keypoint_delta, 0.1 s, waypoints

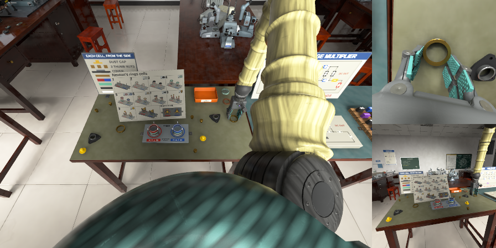R 306 828 680, 0 100 -1, -100 0 -1, 55. Base. Head -38 54. Camera 832, 0 81 59, 100 0 0

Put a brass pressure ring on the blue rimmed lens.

R496483498491501502509501502 B500500500 E503499
